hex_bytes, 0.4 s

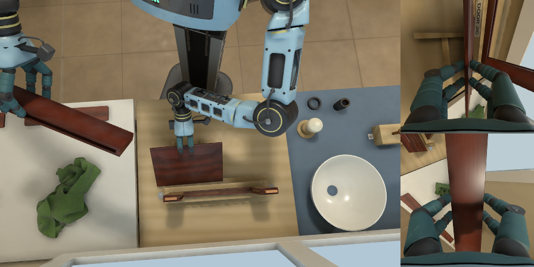R -345 497 157, -10 73 -67, -25 -67 -69, 50, tips 19 -33 130, 19 33 131, -19 31 131, -19 -33 131. L -46 936 116, 5 73 -68, 6 -68 -73, 3, tips 19 10 129, 19 -9 129, -19 -9 130, -19 10 129. Base. Camera 1854, 0 98 18, 100 0 0

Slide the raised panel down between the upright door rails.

800800800800800800B048008008008008008008008008008008008007FC80A7F280B7FB800FFF8007637988008D475A8008D275580071B745800800800
